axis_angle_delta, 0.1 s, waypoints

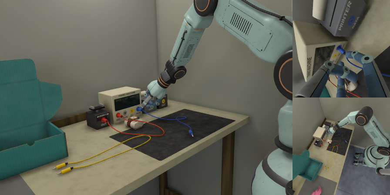R 688 -131 73, 67 17 -72, -74 13 -66, 31, tips 0 28 102, 18 11 147, -18 10 147. Base. Camera -155 630 391, 71 -66 -24, -69 -73 -5

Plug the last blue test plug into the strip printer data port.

position: -1.4 -0.1 1.5; rotation: 0.28 0.20 -0.94 10.4; gripper: 3.1; thumb: 0.0 0.0 0.0; index: 0.0 0.0 0.0; middle: 0.0 0.0 0.0
base: 0.0 -0.1 0.0
